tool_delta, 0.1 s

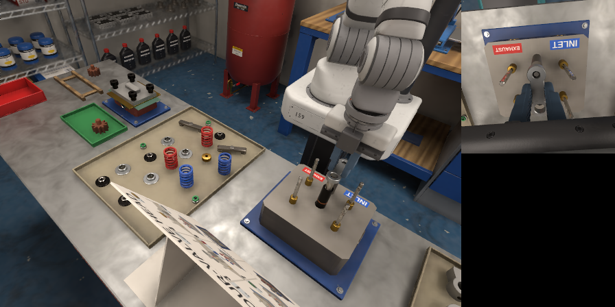R 246 386 386, 1 100 1, 76 0 -64, 17. Base. Camera 570, 4 68 73, 100 -6 0

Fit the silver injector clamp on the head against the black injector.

R500500505500500500483
